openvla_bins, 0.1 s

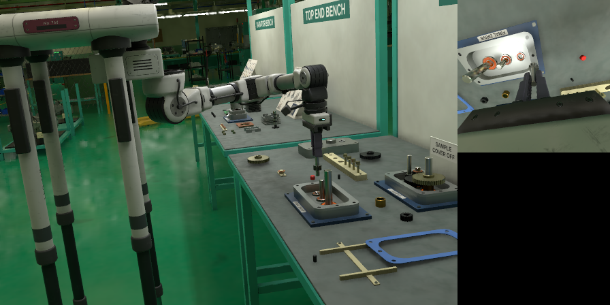R 263 -1 1418, 9 97 23, -16 -22 96, 11. Base. Camera 1309, -9 -97 -23

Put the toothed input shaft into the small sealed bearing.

126 137 121 128 129 128 0 128 128 128
